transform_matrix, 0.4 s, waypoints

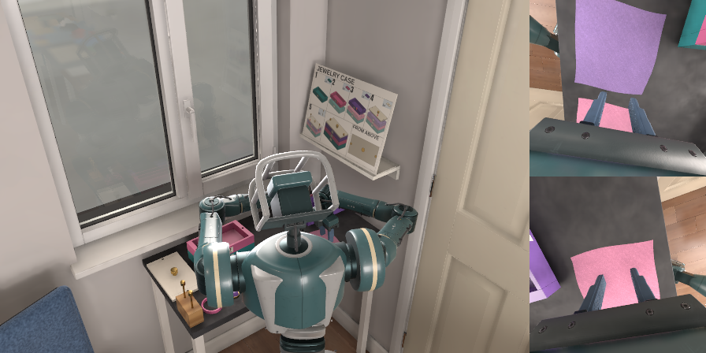R 483 -216 38, 5 -11 -99, -93 -37 -1, 44. L 436 -67 69, 0 1 -100, 93 38 0, 40. Base. Camera -988 188 1240, 85 -9 -52, -13 -99 -2
right matrix: 0.368 -0.928 0.051 0.483 -0.922 -0.371 -0.106 -0.216 0.117 -0.008 -0.993 0.038; gripper: 0.044
left matrix: -0.377 0.926 -0.003 0.436 0.926 0.377 0.014 -0.067 0.015 0.003 -1.000 0.069; gripper: 0.040
base: 0.000 0.000 0.000

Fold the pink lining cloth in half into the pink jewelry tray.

right matrix: 0.360 -0.933 -0.004 0.494 -0.933 -0.360 0.023 -0.246 -0.023 -0.004 -1.000 0.035; gripper: 0.038
left matrix: -0.364 0.931 0.002 0.457 0.931 0.364 0.007 -0.127 0.006 0.005 -1.000 0.041
